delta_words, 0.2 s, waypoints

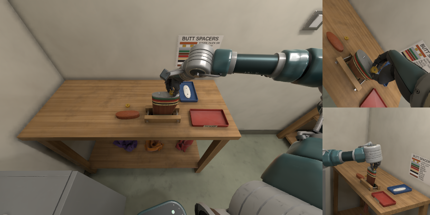R 52 365 420, 0 100 2, -43 -2 90, 17, tips 14 30 124, 24 63 125, 6 62 125, -10 43 56, -22 42 51. Base. Head -18 48. Camera 1366, 0 75 66, 100 0 0

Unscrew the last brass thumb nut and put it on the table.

R left 1 ccw 26 close 14t502510498i499495499m500497499r500500500l500500500 B500500500 E500500
